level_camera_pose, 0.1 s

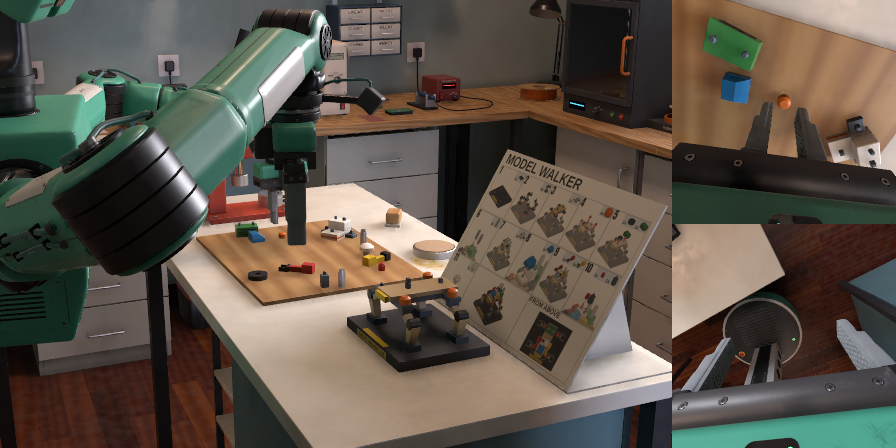R -51 314 1086, 0 100 0, 7 0 -100, 110. L -122 571 1992, 0 100 -1, 88 0 47, 25. Base. Camera 1425, 0 28 96, 100 1 0
R487579522500600500507500400110 L469643748500600499588500547025 B500500500

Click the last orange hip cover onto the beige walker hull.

R487579521500600500507500400110 L469644748500600499588500547025
